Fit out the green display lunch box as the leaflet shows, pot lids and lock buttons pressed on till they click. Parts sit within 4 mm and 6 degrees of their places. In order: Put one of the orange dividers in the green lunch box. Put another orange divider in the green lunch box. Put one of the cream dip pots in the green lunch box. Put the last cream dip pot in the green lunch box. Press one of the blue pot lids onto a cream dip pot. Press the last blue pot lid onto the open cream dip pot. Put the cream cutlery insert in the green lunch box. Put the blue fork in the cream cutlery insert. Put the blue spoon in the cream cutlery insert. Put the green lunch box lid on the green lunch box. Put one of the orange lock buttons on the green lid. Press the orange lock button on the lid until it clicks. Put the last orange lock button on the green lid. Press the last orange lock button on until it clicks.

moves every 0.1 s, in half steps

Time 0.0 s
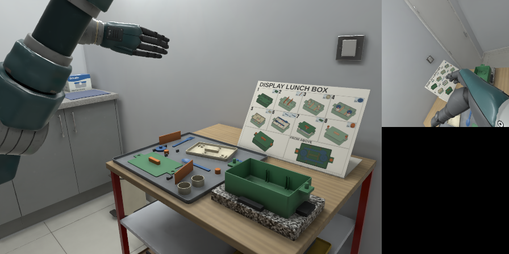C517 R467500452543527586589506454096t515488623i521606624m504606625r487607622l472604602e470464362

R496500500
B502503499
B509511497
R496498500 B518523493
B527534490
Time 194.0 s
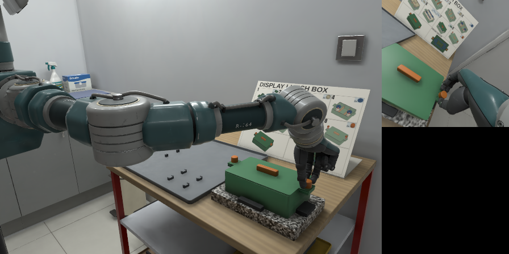C517 R563582392500600500572500569020t515529624i523563625m507565626r490543557l478541551e468533351

Rm499501499l501499504
Ri500501500r500497504l500499503
R496490500r500499503l500499505
R496478500r500497504
R496458500500500498500r500498504l501499504
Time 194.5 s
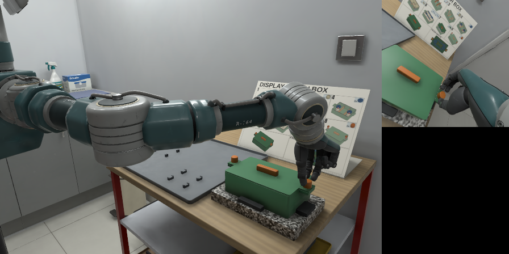C517 R563580392500600500572500569021t515528624i523564625m506565625r490540562l478539558e468533351

R492442500500500496500t500497500i500504500m500503500l501500502
R482440501499500486500t500492500i500509500m500508500r500500502
R472446501497500478500t500489500i500512500m500511500
R464454502497500470500r500501501l500500501e454512454
R460458502496500466500r500501501e450516454
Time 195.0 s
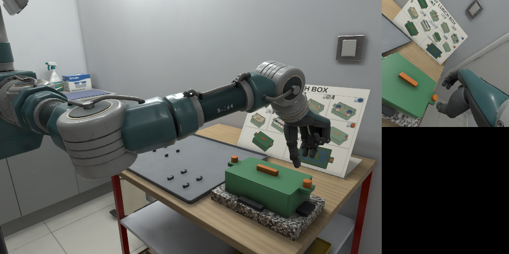C517 R558567392517598498571489569043t515518624i523576625m506576625r490540565l478539559e461534344

R458462504496500464500
R458462504496500464500
R458466504496498466500
R460464504498498466500
R460466504498500466500
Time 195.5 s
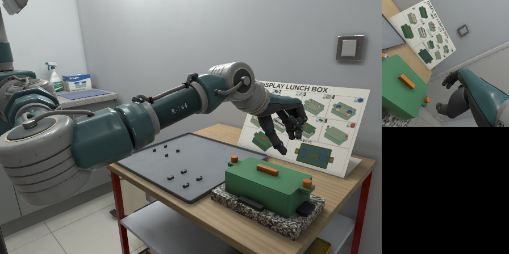C517 R550557393547588495565470570045t515517624i523577625m506577625r490540566l478539560e447537333

R462466504498500466500
R470474503499500474500
R480482503501500482500
R490492502
Re498510500
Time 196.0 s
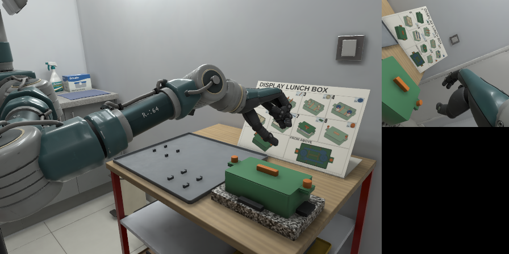C517 R545552393561579495559459570045t515517624i523577625m506577625r490540566l478539560e438539329

hold
hold
hold
hold
hold
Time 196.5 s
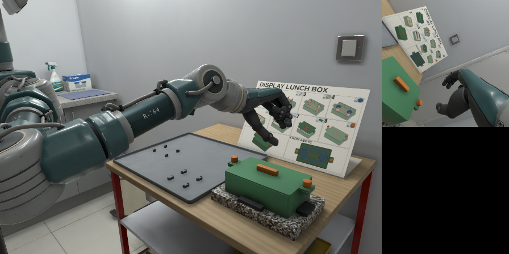C517 R545552393561579495559459570045t515517624i523577625m506577625r490540566l478539560e438540329

hold
hold
hold
hold
hold
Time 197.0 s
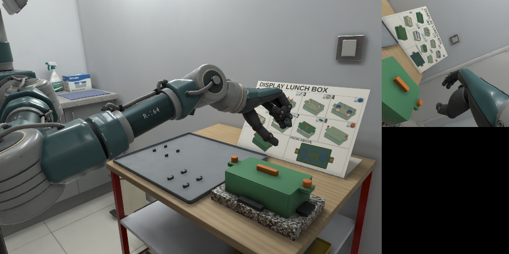C517 R545552393561579495559459570045t515517624i523577625m506577625r490540566l478539560e438540329

done
